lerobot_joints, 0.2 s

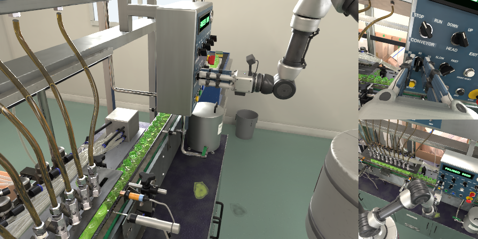R joints 3 49 124 -49 -85 6, 579 161 1271, 71 71 0, 71 -71 -1, 24. Torso joints 301. Camera -142 703 1572, 76 -46 -46, -51 -86 3
{"j1.pos": 3.2, "j2.pos": 48.8, "j3.pos": 123.9, "j4.pos": -48.6, "j5.pos": -85.1, "j6.pos": 5.8, "grip.pos": 20, "t1.pos": 301.4}

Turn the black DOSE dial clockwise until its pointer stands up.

{"j1.pos": 3.8, "j2.pos": 48.7, "j3.pos": 124.5, "j4.pos": -49.1, "j5.pos": -85.5, "j6.pos": 5.5, "grip.pos": 31, "t1.pos": 301.4}
